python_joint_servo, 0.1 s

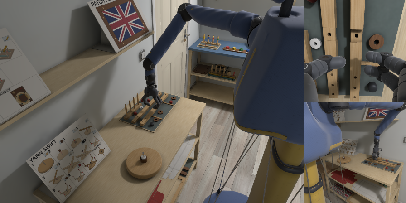R joints 94 40 -135 97 -48 -2 -22, 721 -342 73, -1 0 -100, -97 24 1, 36, tips 0 -30 159, 15 28 160, -15 29 160. Torso joints 937. Base. Camera 283 993 1112, 25 -78 -58, -96 -28 -4
arm.servo_j([1.635, 0.702, -2.355, 1.690, -0.831, -0.032, -0.377])
arm.gripper.move(0.036)
arm.move_thumb(0.000, -0.030, 0.159)
arm.move_index(0.015, 0.028, 0.160)
arm.move_middle(-0.015, 0.029, 0.160)
torso.move(0.937)
base.move(0.000, 0.000, 0.000)

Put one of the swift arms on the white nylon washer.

arm.servo_j([1.637, 0.708, -2.362, 1.691, -0.832, -0.035, -0.404])
arm.move_index(0.015, 0.029, 0.160)
